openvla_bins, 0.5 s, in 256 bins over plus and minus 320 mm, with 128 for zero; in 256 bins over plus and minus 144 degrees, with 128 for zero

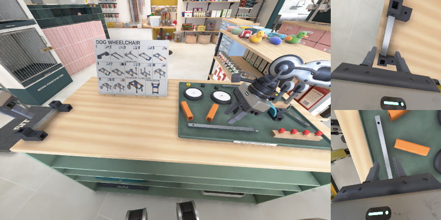R 250 24 442, -34 66 67, 10 -68 72, 38. L -557 19 440, 1 52 85, 100 1 -2, 50. Base. Head -7 43. Camera 409, 0 -73 -69

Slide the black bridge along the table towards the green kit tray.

128 128 128 128 128 128 88 128 136 135 128 128 128 117 128 128 128 128 128
